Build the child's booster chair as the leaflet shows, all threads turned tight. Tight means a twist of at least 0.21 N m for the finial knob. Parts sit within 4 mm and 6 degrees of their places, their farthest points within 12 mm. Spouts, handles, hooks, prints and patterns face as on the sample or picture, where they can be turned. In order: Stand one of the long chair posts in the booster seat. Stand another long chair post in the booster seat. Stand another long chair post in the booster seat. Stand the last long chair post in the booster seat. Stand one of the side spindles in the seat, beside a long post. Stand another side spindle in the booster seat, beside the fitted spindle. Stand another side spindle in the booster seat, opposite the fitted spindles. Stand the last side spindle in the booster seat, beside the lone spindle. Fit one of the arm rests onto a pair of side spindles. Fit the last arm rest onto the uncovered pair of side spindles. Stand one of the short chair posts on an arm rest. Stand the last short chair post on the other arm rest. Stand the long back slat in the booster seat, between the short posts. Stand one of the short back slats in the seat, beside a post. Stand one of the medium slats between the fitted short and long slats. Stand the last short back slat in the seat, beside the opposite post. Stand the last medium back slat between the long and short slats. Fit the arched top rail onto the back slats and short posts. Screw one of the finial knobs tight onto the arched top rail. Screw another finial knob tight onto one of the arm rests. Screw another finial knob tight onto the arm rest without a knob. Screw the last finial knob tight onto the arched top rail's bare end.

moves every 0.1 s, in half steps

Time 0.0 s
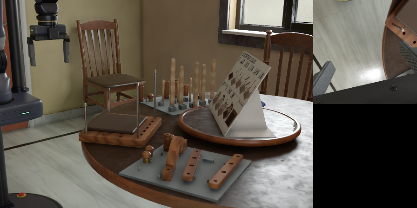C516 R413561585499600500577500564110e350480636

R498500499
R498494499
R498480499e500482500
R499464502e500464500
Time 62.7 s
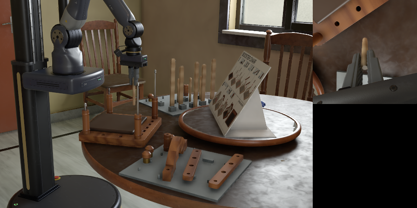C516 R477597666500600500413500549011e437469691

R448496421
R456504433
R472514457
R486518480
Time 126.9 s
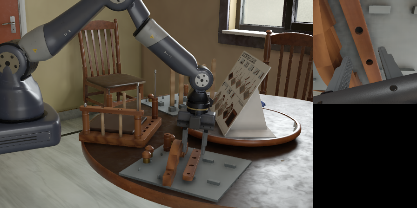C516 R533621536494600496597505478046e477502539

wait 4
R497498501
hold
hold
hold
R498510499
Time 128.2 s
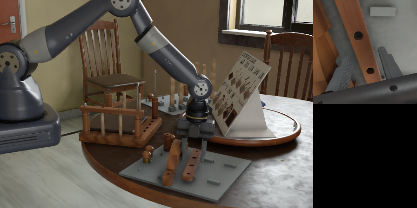C516 R532628536494600496598505478046e480506539

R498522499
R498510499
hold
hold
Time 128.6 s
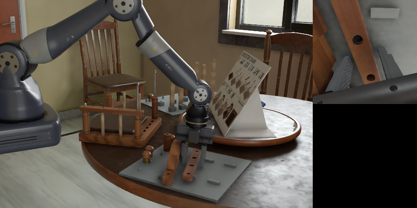C516 R532631536494600496598505478046e481508539

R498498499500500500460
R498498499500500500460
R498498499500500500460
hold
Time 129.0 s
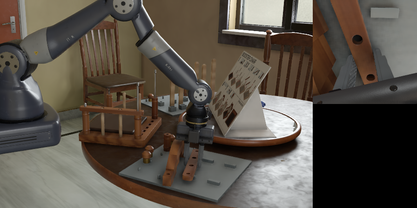C516 R532631536494600496598505478029e481508539

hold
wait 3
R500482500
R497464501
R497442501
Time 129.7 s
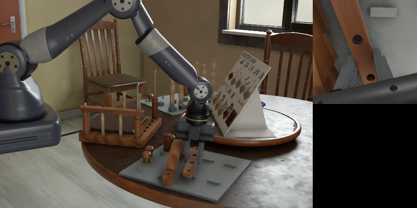C516 R532628536494600496598505478029e480506539

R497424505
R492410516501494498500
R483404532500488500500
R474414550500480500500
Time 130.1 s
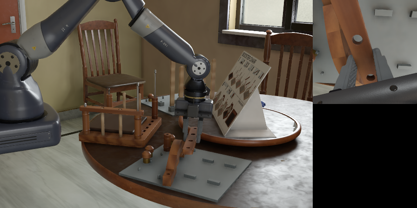C516 R531610540495600496598504483029e472493541

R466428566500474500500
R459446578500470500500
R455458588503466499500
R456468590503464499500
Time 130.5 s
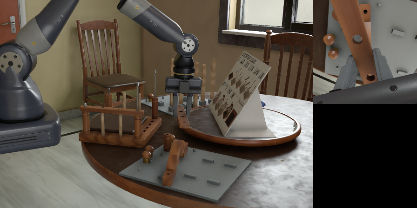C516 R522597557496600495600504505029e462483549

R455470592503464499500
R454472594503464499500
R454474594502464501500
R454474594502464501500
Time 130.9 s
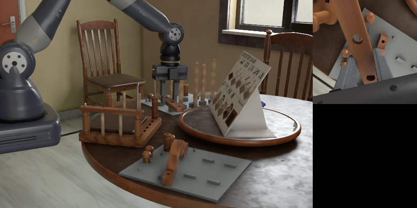C516 R513591577498600496595503532029e453478558

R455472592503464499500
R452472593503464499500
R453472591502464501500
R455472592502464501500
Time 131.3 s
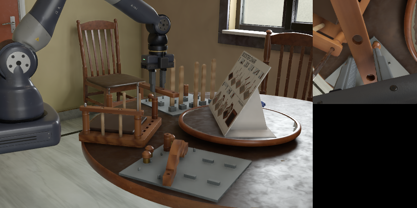C516 R503585598499600496582503557029e446475566

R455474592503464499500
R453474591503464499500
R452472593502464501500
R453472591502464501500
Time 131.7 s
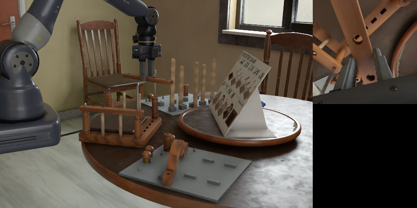C516 R493580618500600497563502577029e440475574

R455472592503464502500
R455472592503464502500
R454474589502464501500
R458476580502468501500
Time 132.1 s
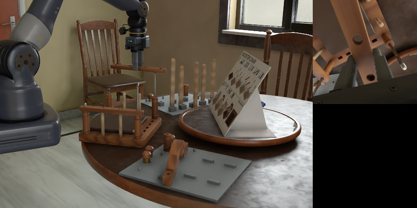C516 R484574639500600498540502592029e435477582

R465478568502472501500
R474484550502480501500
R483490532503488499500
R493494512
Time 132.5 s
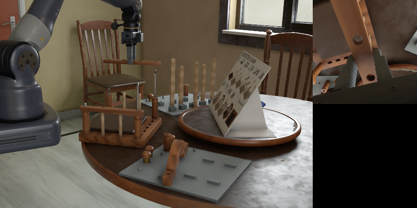C516 R478571651500600499525501597029e433479587

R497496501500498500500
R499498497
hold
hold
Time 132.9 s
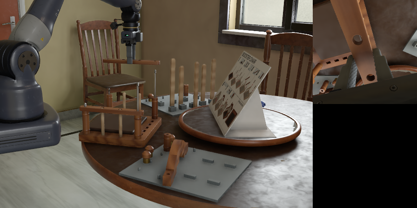C516 R477571651500600499524501597029e433480587

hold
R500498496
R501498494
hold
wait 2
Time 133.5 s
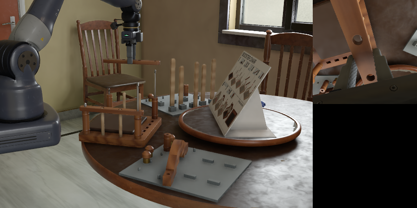C516 R478571651500600499524501597029e433479587

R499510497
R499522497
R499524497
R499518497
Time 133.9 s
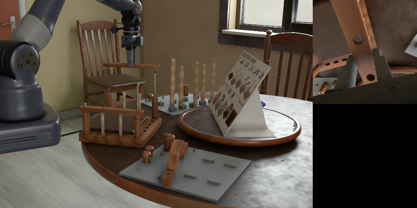C516 R478575651500600499524501597029e434480588

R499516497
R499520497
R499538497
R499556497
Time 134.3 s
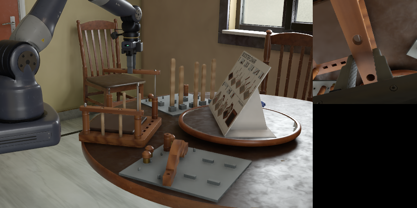C516 R478582651500600499524501597029e435482590

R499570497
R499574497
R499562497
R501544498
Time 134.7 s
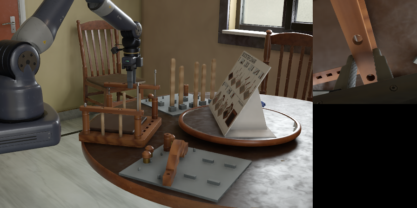C516 R478597651500600499524501597029e439488595

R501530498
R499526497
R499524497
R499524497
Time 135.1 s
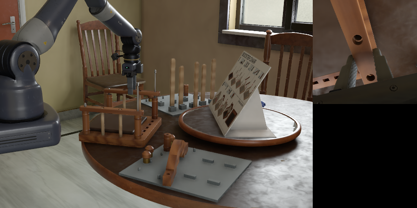C516 R478603651500600499524501597029e440491597

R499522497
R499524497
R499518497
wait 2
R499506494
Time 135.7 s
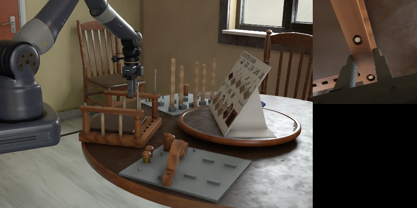C516 R478605651500600499524501597029e441493598

R499500494500500500511
R499498497
hold
R499496497
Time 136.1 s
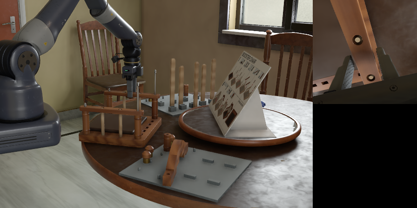C516 R478605651499600499524501597040e441493598

hold
hold
R499480497
R499462497
R504450490
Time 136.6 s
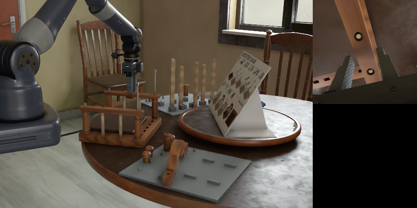C516 R478600651500600499524501597040e440491596

R507450476
R521458450
R534470422
R541484406
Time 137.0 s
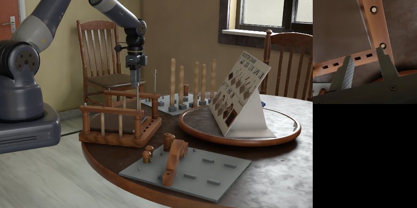C516 R483592638499600499524501597040e440484588

R544494398
R544500398
R545502396
R545502396
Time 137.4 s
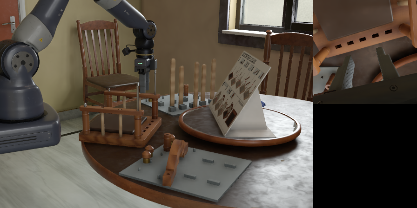C516 R493593616499600500524501597040e444479577

R545502396
R545502396
R545502396
R545506396
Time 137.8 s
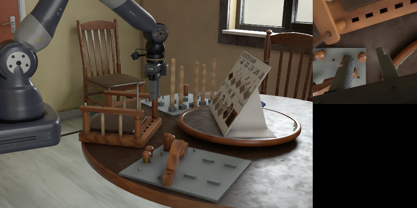C516 R503593594499600500524500597040e448477566

R543510400
R541524403
R537542413
R528560435
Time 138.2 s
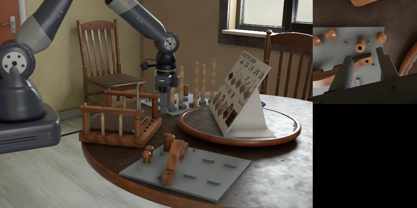C516 R512601574499600500524500597040e456480557

R517568461
R507556481
R501538494
R498516499
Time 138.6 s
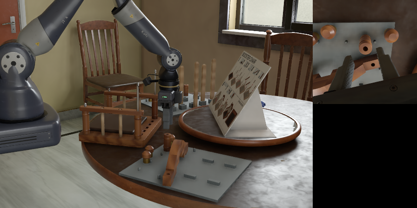C516 R513612571499600500524501597040e463486557

hold
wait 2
R497500501
hold
R499500502
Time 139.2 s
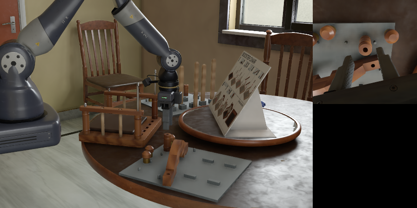C516 R513612571499600499524501597040e463487557

hold
hold
R498498499
R498500499
R498516499
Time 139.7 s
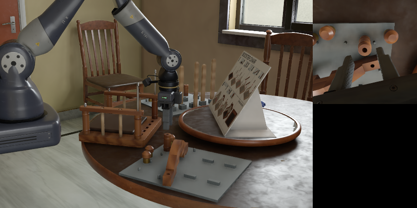C516 R513612571499600499524501597040e463487557

R498534499
R498546499
R498550499
R498546499
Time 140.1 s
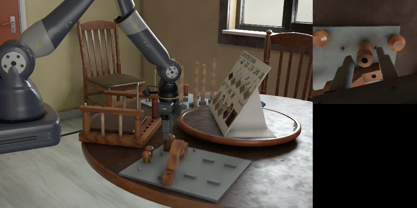C516 R513623571499600499524501597040e468492558

R498534499
R498516499
hold
hold
R498498499500500500460
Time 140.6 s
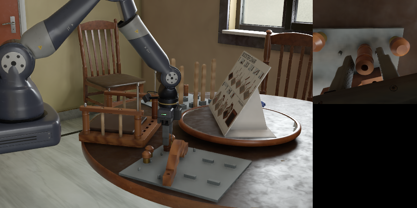C516 R513626571499600499524501597040e471495559

hold
hold
hold
hold
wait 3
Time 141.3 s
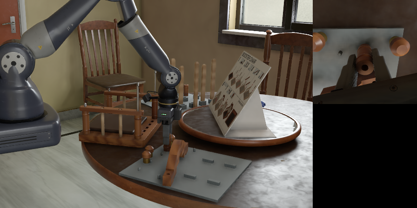C516 R513626571499600499524501597026e471495559

R498484499
R498468499
R498448499
R497432501
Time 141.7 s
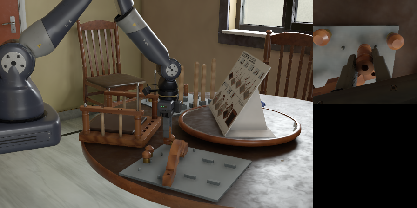C516 R513618571499600499524501597026e467491558

R493418503500498500500
R487406506500496500500
R478402510500494500500
R470406514500492500500
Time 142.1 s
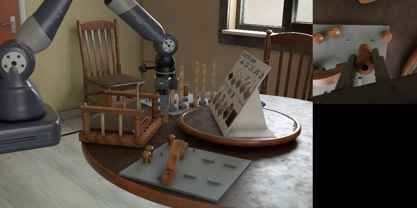C516 R510598573500600499521501598026e456480556

R462408519500490500500
R456412522500488500500
R451416526502486501500
R447420529501486503500
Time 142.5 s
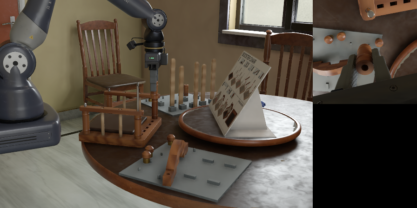C516 R500579578500600500511500599026e440469554

R446424530499486502500
R447430529500484500500
R452442525500486500500
R463460517502490501500
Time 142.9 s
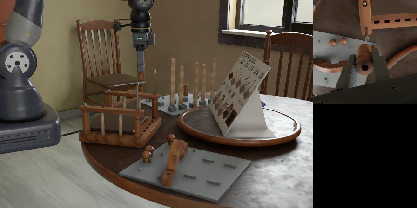C516 R489565584500600499501501600026e426463552

R478480512502494501500
R487496506499496502500
R493502503
hold
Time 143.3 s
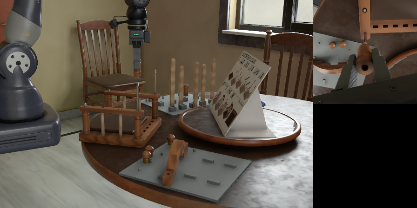C516 R487564586499600499498501600026e423462552

hold
R501500498
hold
hold
R501500498
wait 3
R499512497
